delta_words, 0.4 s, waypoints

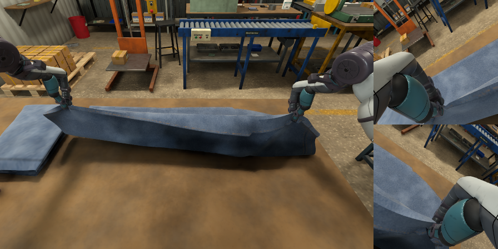R 395 418 501, 1 99 -12, -1 12 99, 0, tips 23 52 153, 26 71 154, 5 61 154. L -442 386 536, 0 100 -4, 0 -4 -100, 0, tips 21 -46 154, 30 -60 154, 11 -60 154. Base. Head 0 43. Camera 592, 0 68 73, 100 0 0

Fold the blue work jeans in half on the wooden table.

R left 1 down 4 away 33 tipnear 7t503534483i503476490m502490494 L down 14 away 53 tipnear 1t506460481i499524488m497512493 B500500500
